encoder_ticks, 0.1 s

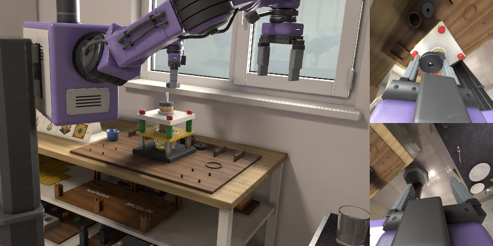R joints 161 65 35 99 -22 -123 66, 451 -400 419, 0 0 -100, 0 -100 0, 94. L joints 94 49 96 94 -45 -122 58, 534 232 299, 0 0 -100, -50 -87 0, 57. Torso joints 824. Base. Camera -255 -1058 515, 54 81 -24, 84 -54 4
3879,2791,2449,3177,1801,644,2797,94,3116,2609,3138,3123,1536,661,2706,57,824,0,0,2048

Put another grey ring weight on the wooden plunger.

3880,2791,2449,3178,1801,644,2797,94,3148,2586,3124,3149,1577,653,2737,47,824,0,0,2048
